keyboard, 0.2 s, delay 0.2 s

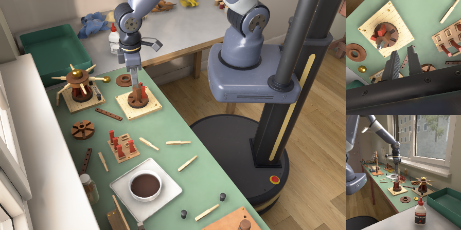R -127 657 812, 0 100 1, 20 1 -98, 18. Base. Camera 833, 0 72 70, 100 -1 0

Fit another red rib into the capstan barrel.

> a18 f21 s37 q5
